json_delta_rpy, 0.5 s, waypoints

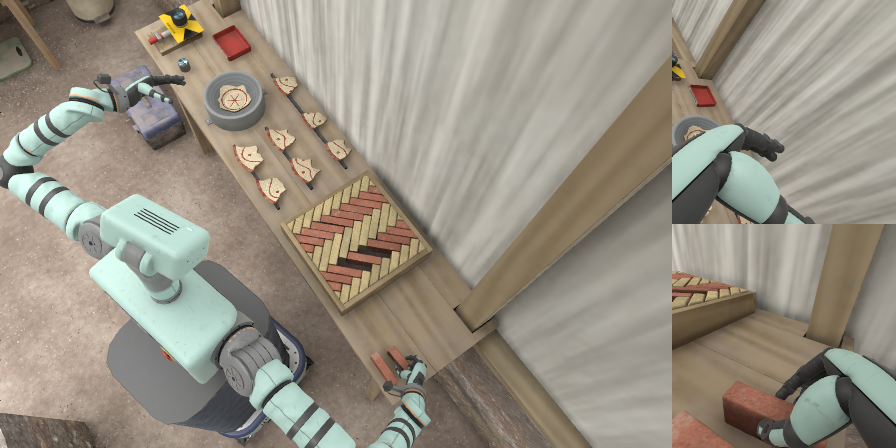R 313 -484 845, 11 58 -81, 98 -18 0, 14, tips 13 20 104, 12 57 105, 6 36 62. L 377 331 1323, 56 -82 -10, -74 -55 38, 81, tips 13 10 103, 18 -89 104, 3 -89 105. Base. Camera 20 -487 2343, 30 26 -92, 65 -76 0

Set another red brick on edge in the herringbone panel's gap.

{"right": {"position": {"x": -0.2, "y": 0.1, "z": 0.1}, "rotation": {"roll": 0.0, "pitch": 0.1, "yaw": 0.0}, "grip": 0.00, "thumb": {"thumb_x": 0.9, "thumb_y": 8.6, "thumb_z": -1.8}, "index": {"index_x": 2.0, "index_y": -10.7, "index_z": -2.7}, "middle": {"middle_x": 0.0, "middle_y": 0.0, "middle_z": -3.0}}, "left": {"position": {"x": 0.1, "y": 0.2, "z": -0.1}}, "base": {"forward": 0.0, "left": -0.1, "turn_left": 0.0}}
